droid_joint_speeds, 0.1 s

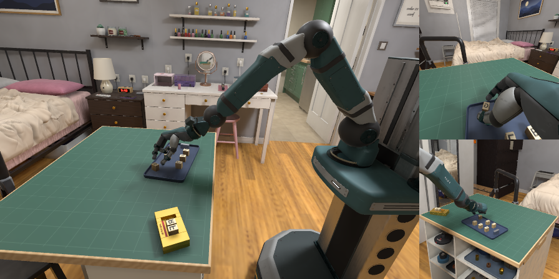R joints 3 33 105 -11 55, 723 -2 53, 46 47 -75, 72 -70 0, 18, tips 15 24 124, 15 69 126, 7 44 74. Torso joints 472. Camera 593 644 428, -5 -91 -42, -100 4 4

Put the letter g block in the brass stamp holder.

[0.05, 0.24, -0.23, 0.01, 0.10, 0.82, 0.000, 0.000, 0.000, 0.000, 0.000, 0.000, 0.000, 0.000, 0.000, 0.000]
